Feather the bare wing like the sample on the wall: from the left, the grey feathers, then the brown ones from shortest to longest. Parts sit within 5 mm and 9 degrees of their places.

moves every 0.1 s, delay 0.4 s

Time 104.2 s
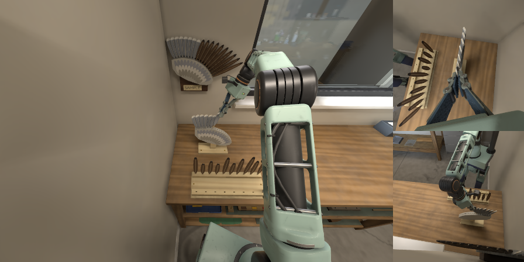C545 R530611389461592494463491593002e538536309 E524545

R496516500
R496515500
R498508500500500500524
R500503500
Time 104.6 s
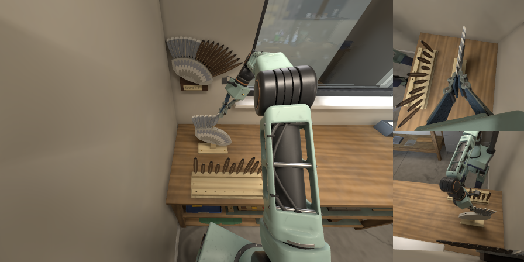C545 R530612390462592494463491593002e538536309 E524545

hold
hold
hold
hold
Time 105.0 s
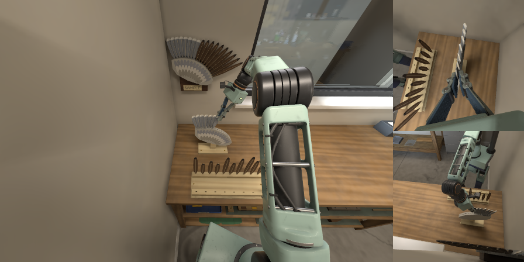C545 R528617389461592494463491593012e537537309 E524545

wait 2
R503492501
R507484500
R510477492
R511475481
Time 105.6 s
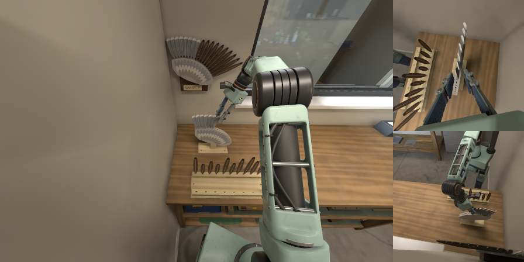C545 R528617390461592494463491593030e538537309 E524545

R510484466500501500500
R511497457500502499500
R518505454499504498500
R525508458499505497500e499478470
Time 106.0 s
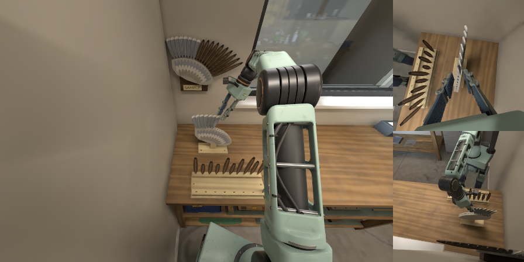C545 R532610387461592494463491593030e539535308 E524545

R531512460498506496500
R532512463498507495500
R534512463498507495500
R533511462498507496500
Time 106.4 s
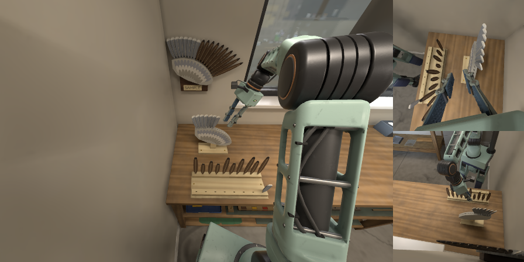C545 R538609369463593496468491594030e539521293 E524545

R532511463498507496500
R533512462498507495500
R533512462498507495500
R533512462499507496500
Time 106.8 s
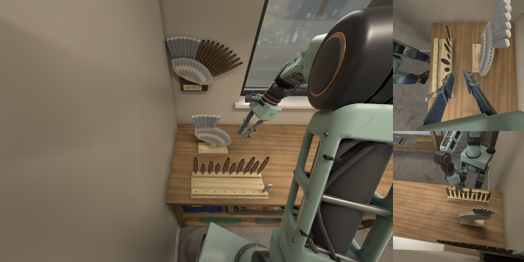C545 R552614352468595498477494597030e540514282 E524545

R533512462499507496500
R532513463498507496500e502496489
R530517465498506496500
R528523468498506496500
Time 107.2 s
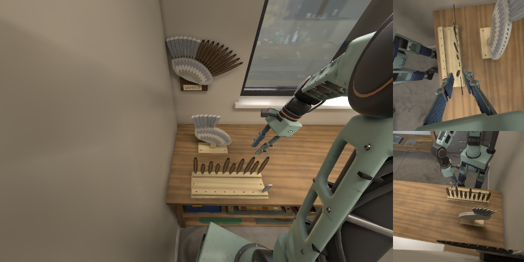C545 R564618338473596499487497599030e542510272 E524545

R524531474498505496500
R517538481499503497500
R509544489
R504545495500501499500
